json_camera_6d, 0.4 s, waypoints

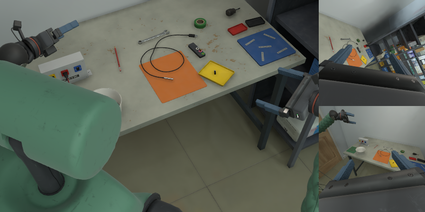R 314 -53 1049, -71 -33 62, 59 -76 27, 110. L -307 -252 1247, 63 -51 58, 60 -15 -79, 110. Camera 1224, -4 -63 -77
{"right": {"position": [0.314, -0.053, 1.049], "rotation": [-0.383, -0.560, -0.735, 0.591, -0.760, 0.272], "gripper": 0.110}, "left": {"position": [-0.307, -0.252, 1.247], "rotation": [-0.491, -0.845, -0.212, 0.597, -0.150, -0.788], "gripper": 0.110}}

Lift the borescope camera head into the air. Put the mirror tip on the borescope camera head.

{"right": {"position": [0.305, -0.072, 1.104], "rotation": [-0.400, -0.667, -0.628, 0.670, -0.681, 0.296], "gripper": 0.098}, "left": {"position": [-0.306, -0.253, 1.246], "rotation": [-0.772, -0.428, 0.471, 0.006, -0.745, -0.667], "gripper": 0.110}}
